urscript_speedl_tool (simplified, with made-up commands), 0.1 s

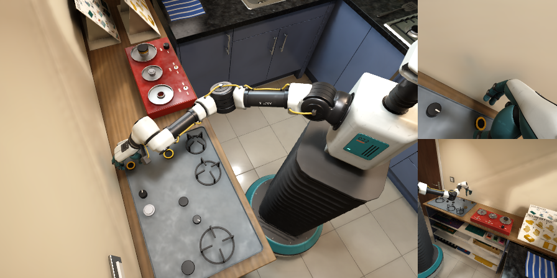R -313 918 398, 0 100 0, -97 0 -26, 56, tips 15 12 125, 24 82 125, 7 82 125, -10 40 66, -21 39 60. Base. Camera 1975, 0 87 49, 100 0 0

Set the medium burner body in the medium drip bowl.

speedl(in_tool([-0.007, -0.002, 0.000, 0.00, 0.00, 0.00]), a=5)
rq_move(107)
set_thumb([0.000, 0.000, 0.000])
set_index([0.000, 0.000, 0.000])
set_middle([0.000, 0.000, 0.000])
set_ring([0.000, 0.000, 0.000])
set_little([0.000, 0.000, 0.000])
set_base([0.056, 0.175, 0.32])
